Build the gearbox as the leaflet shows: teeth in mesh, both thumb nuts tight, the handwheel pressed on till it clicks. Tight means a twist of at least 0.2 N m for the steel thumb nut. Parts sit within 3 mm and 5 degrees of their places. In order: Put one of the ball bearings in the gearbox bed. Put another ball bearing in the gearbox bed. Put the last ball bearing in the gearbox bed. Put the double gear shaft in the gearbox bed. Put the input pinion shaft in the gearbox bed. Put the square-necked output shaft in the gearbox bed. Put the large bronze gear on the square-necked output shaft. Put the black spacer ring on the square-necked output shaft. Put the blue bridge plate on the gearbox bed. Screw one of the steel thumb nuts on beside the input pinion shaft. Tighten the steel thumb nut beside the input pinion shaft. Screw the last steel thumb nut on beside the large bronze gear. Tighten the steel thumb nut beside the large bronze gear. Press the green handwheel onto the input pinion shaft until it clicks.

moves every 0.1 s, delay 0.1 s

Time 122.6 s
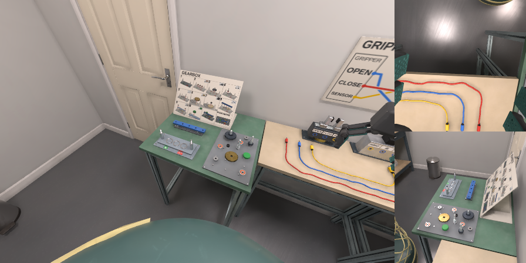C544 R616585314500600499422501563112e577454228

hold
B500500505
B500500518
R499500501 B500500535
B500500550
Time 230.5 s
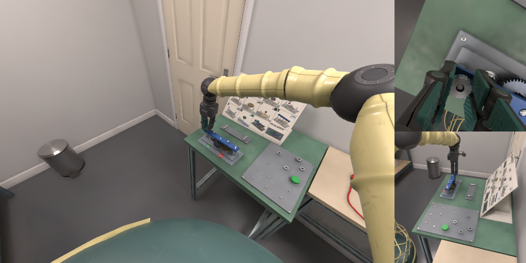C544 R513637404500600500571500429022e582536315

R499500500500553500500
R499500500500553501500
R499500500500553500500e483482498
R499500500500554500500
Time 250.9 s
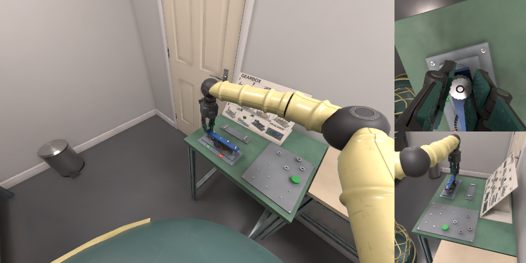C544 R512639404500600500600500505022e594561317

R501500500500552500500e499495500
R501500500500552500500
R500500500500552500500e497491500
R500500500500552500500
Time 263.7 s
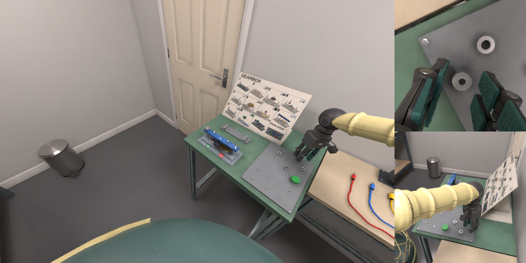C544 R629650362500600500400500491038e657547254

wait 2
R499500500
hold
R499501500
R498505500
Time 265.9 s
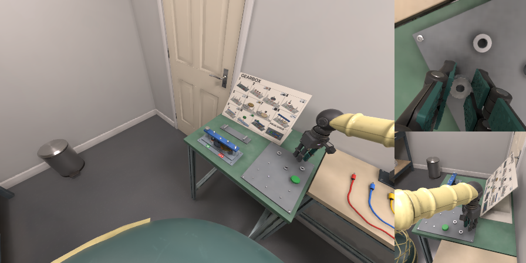C544 R625648362500600500401500485022e656546254

R473475503500483500500
R471480503499482500500
R470485502499482500500e494495508
R470486502500481500500e495498508
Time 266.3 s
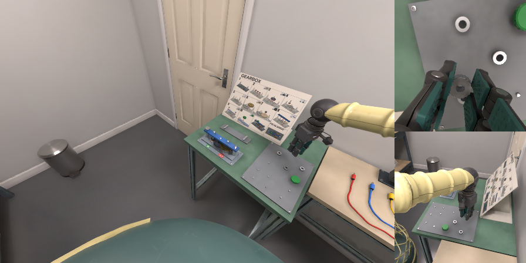C544 R613639364500600500408500460022e654541257

R469487502500481500500
R468487503500482500500
R467489504500482500500
R468490503500481500500e492498512
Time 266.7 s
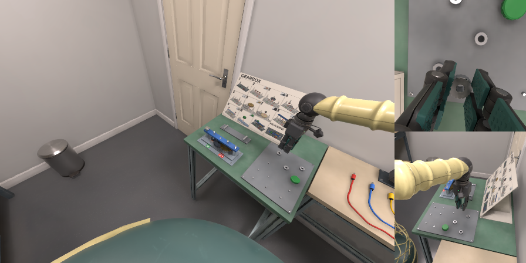C544 R600633365500600500423500436022e650538262

R468490503500481500500e492499512
R467491502500482500500e491499513
R466491503500482500500
R467491503500482501500
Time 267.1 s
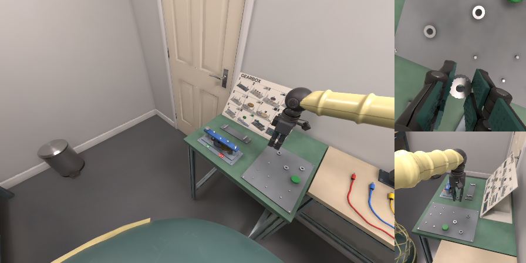C544 R586629366500600500444500417022e646537268

R467492503500481501500
R467493503500481500500e488499516
R467493503500482500500e488502517
R467495503500482500500e488502516
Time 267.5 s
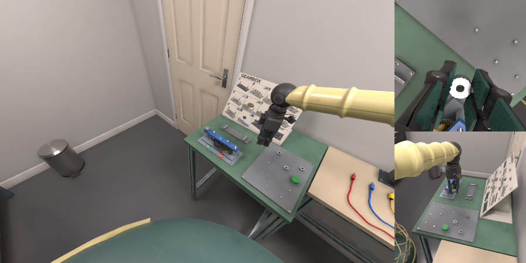C544 R572626367500600500470500405022e641537274

R466496503500481500500e487501516
R466497502500482500500e486501517
R466499503500482500500e485503518
R467504503500483500500e485505518
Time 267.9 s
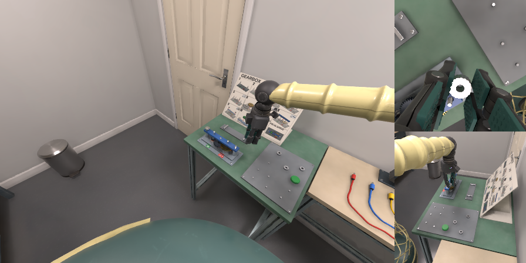C544 R557625369500600500497500400022e635537282

R469511503500485500500e486508518
R476514502500488500500e489509515
R487515501500493500500e494510510
R495512500
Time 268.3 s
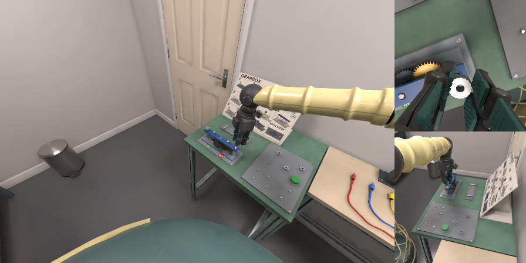C544 R547631370501600499515499401022e630541289

R499507500
R500504500
hold
hold
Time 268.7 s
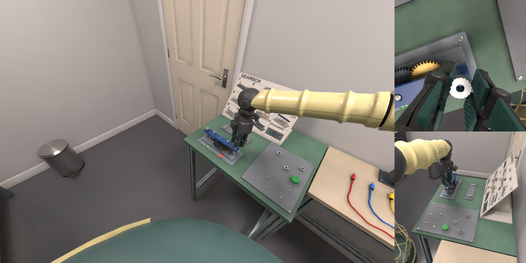C544 R547633370500600499515499401022e630542289

hold
R499500500
R498502500
R499504499
R500506499
R500506500
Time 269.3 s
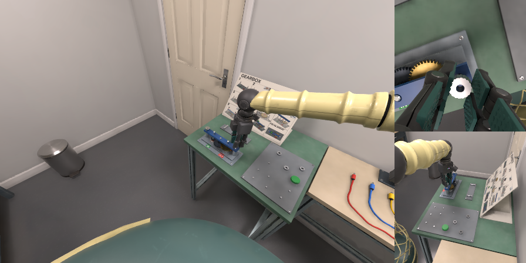C544 R546634370500600499515499401022e629543289

R499505500
R499508500
R499510500
R501498500
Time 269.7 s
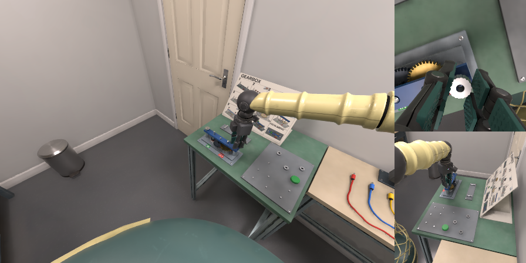C544 R546636370500600500515500401022e629544290

hold
hold
hold
hold
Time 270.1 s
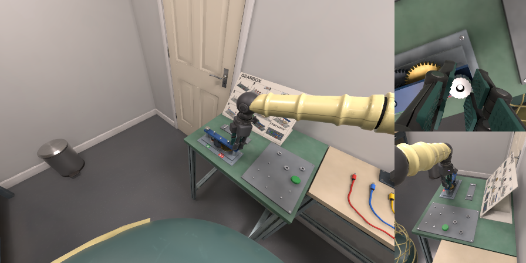C544 R546636370500600499515499401022e629542289

hold
hold
R499503500
R499504500
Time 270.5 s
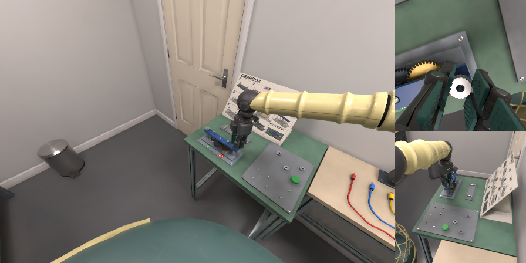C544 R546635370500600499515499401022e629542290

R499506500
R499508500
R500500501
R499500500
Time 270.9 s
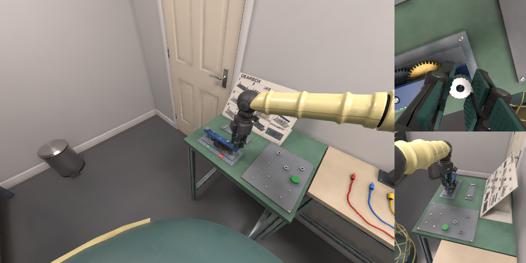C544 R546635370500600500515499401022e629542290

hold
hold
hold
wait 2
R499501500
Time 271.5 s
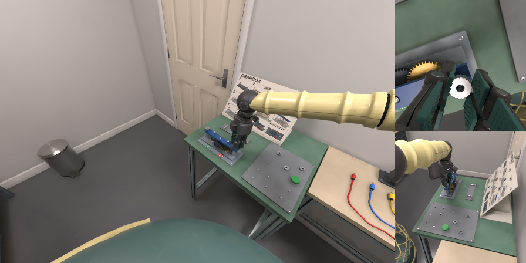C544 R546635370500600499515499401022e629542290

R499502500
R500503500
R500503500
R500502500
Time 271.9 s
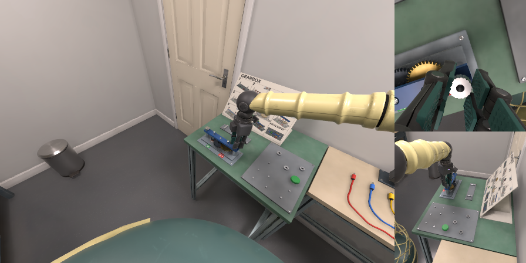C544 R546636370500600499515499401022e629542290

R500502500
R500503500
R500504500
R500503500
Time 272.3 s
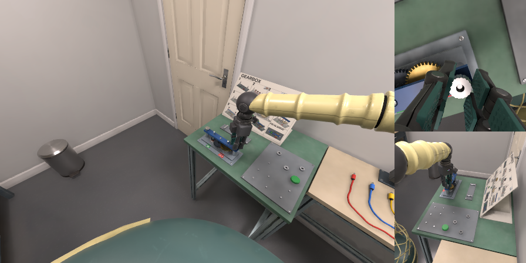C544 R546637370500600499515499401022e629542290

R500503499
R500503499
R500503499500499500500
hold
hold
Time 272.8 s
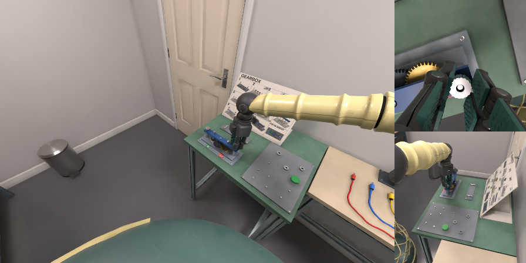C544 R546637370500600499516499401022e629543290

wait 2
R500503498
R499503499
R499503500
R500504500
R500503500
hold
R501503500
R502503500
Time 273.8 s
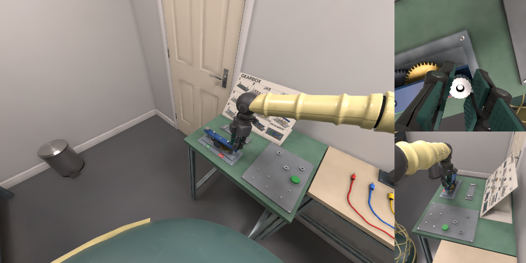C544 R546637370500600499516499401022e629542290

R502503499
R501503498
hold
R502504498
R501504497
R500503497
R499503497
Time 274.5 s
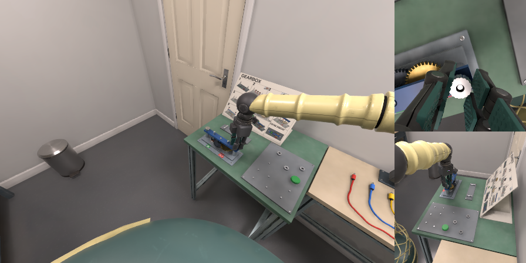C544 R546637370500600500516500401022e629542290

hold
R499504497
R498503498
R498503499
R498503500
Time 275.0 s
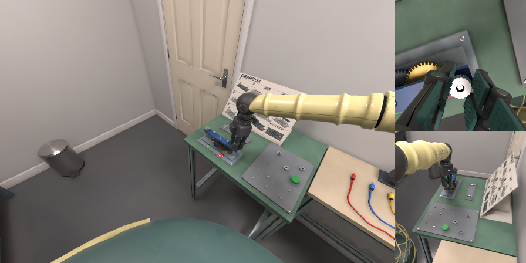C544 R546637370500600500516500401022e628542290

R498503501
R499503502
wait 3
R500503503
R500503504
R501503504
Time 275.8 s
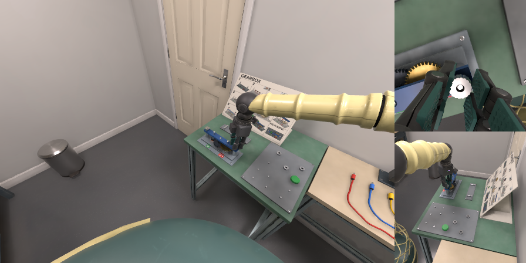C544 R546637370500600499516499401022e628542291

hold
R502503501
hold
R501503500
R500502499500501500500
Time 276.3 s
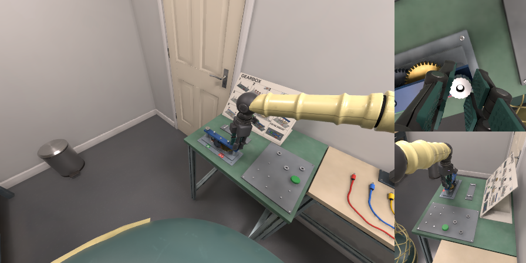C544 R546637370500600499516499401022e628542290

R500500498
R499500498
hold
R498502498
R497502497
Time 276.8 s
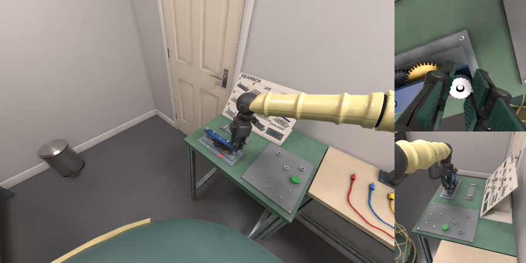C544 R546637370500600499515499401022e628541290

R497503496
R496503497
R497503498
R497503499
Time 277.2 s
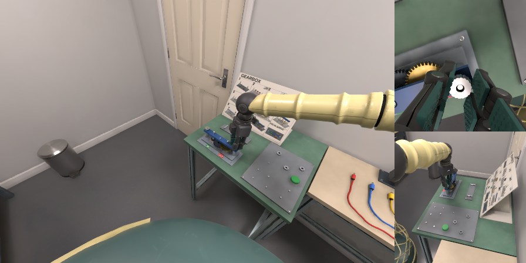C544 R546637370500600500515500401022e628541291

R498502500
R498503500500500500500
R498502500
R497501500
R497499500
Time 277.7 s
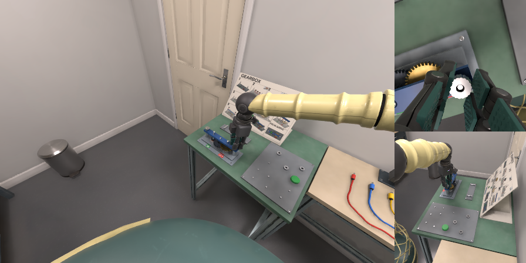C544 R546637370501600500515499401022e627541291

hold
R498501501
R498502501
R498503501
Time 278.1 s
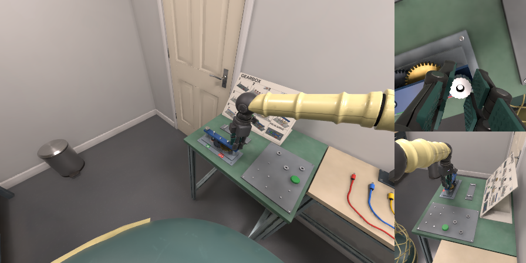C544 R546637370501600500515499401022e627541291

R499503501
hold
R500503501
R501502501
R502502500
R503503499
hold
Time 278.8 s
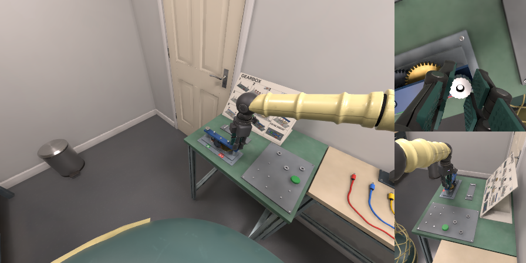C544 R546637370500600500515500401022e628541290

R504503498
R506503497
R506503496
R504503496
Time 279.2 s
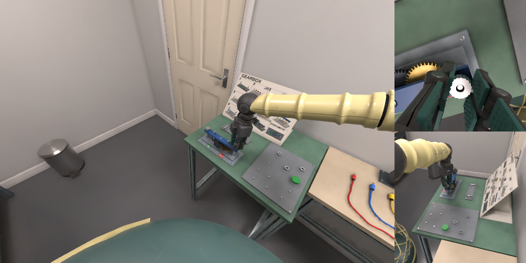C544 R547637370499600500515500401022e629541289

R502503498
R500503499
R499503501
R497503502
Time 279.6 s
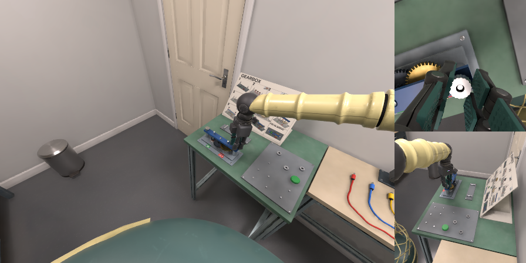C544 R546637370500600500515500401022e628540291

R497503503
R497503503
hold
R498502501500499500500
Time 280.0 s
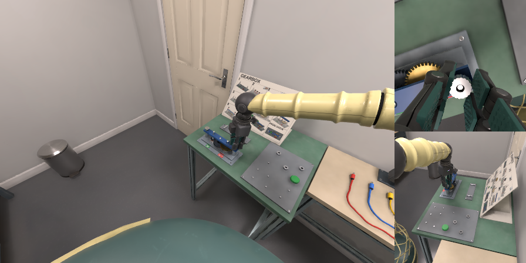C544 R546637370501600499515499401022e626540291

R498500500
R500499499
R501499498
R501501497
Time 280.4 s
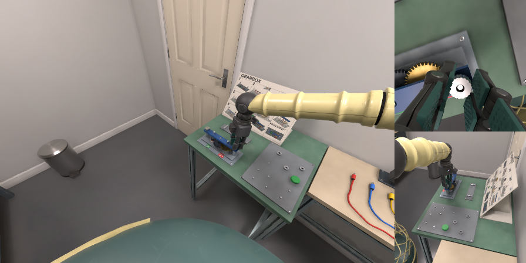C544 R546637370501600500516499401022e627539290

R501502498500501500500
R501504498
hold
R501504499
R501503500
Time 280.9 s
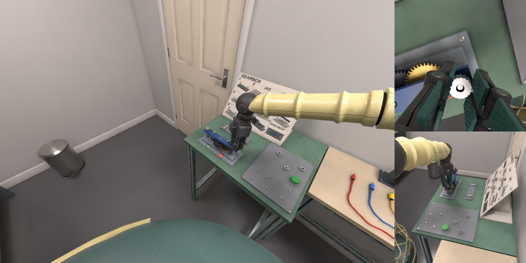C544 R546637370501600500515500401022e627539291

R500503501
R500503500
R501503498
R500503498
R499504498
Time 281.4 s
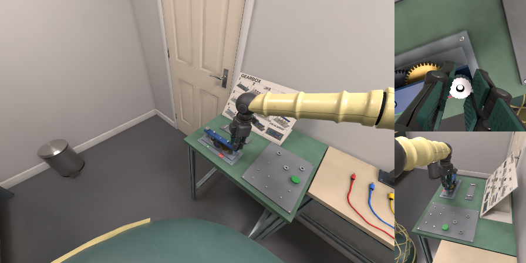C544 R546637370501600500515500401022e627539290

R498503497
R497503497
R496503496
R495503496
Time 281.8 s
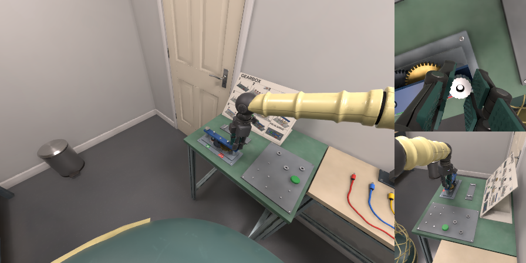C544 R546637370501600500515500401022e626539291

R500499500500500500500
hold
hold
hold
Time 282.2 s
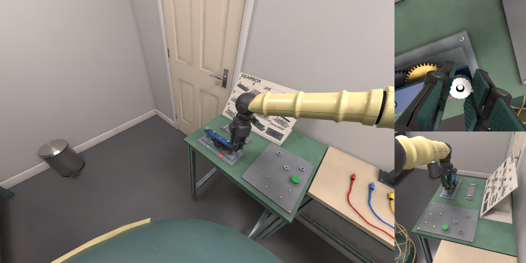C544 R546637370501600500515500401022e626538291

hold
R499499500500513500500
R499499500500528501500e497494500
R499499500500541501500e495491500
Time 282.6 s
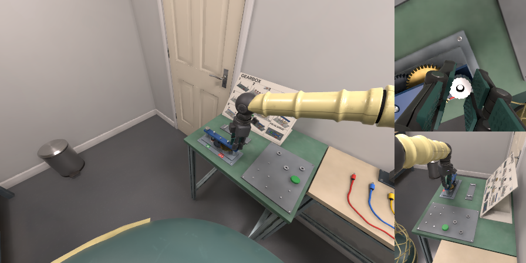C544 R546637370501600500494500400022e625537291

R499499500500549501500e492487501
R499499499499552500500e491485501
R499499499499552500500
R499499499500552501500e490483500
